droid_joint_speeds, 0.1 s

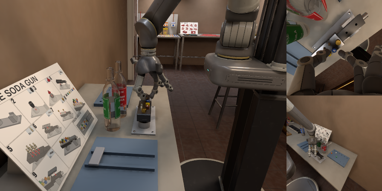R joints -75 37 -62 135 41 47 88, 406 118 131, -2 -3 -100, -62 -79 3, 25, tips 0 -25 176, 30 122 160, 0 23 178, -30 118 163. Torso joints 761. Base. Camera 298 879 451, 15 -91 -39, -98 -17 2

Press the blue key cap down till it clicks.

[0.16, -0.18, 0.14, 0.03, 0.32, -0.17, -0.23, 0.83, 0.000, 0.000, 0.000, 0.000, 0.009, -0.005, 0.000, 0.000, 0.000, 0.000, 0.000, 0.011, -0.001, 0.000, 0.000, 0.00]
